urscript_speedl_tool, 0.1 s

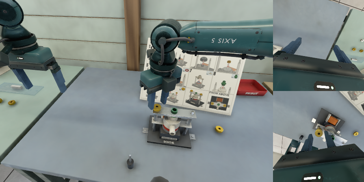R 68 303 312, 0 100 0, 87 0 50, 39. L -288 254 335, 0 100 0, -99 0 15, 110. Base. Head 9 39. Camera 1269, 0 63 77, 100 0 0

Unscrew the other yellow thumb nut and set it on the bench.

speedl(in_tool([0.000, 0.001, -0.003, 0.00, 0.00, 1.78]), a=5) # right
rq_move(164) # right
speedl(in_tool([0.000, 0.000, 0.000, 0.00, 0.00, 0.00]), a=5) # left
rq_move(0) # left
set_base([0.000, 0.000, 0.00])
set_head([0.00, 0.00])
